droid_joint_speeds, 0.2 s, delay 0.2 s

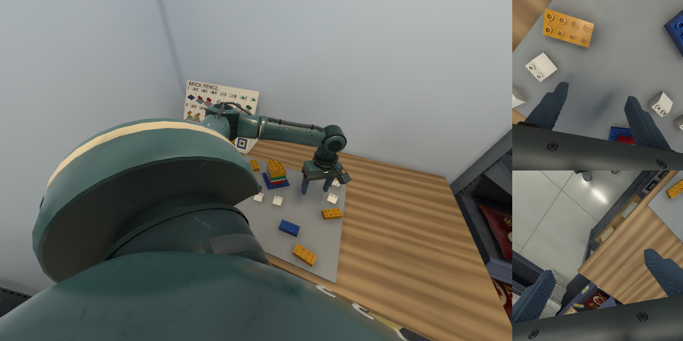R joints 112 35 -80 113 -63 103 -97, 346 -102 388, 0 0 -100, 0 100 0, 110. L joints 62 60 -75 96 76 -83 104, 456 329 89, -1 -1 -100, -93 36 1, 70. Torso joints 500. Base. Head 60 43. Camera 70 72 573, 36 63 -69, 87 -50 0

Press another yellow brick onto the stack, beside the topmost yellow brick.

[0.00, -0.01, 0.00, 0.00, 0.00, 0.00, 0.00, 0.00, 0.08, -0.37, -0.21, -0.22, -0.07, 0.13, 0.13, 0.36, 0.000, 0.000, 0.000, 0.00, 0.00, 0.00]
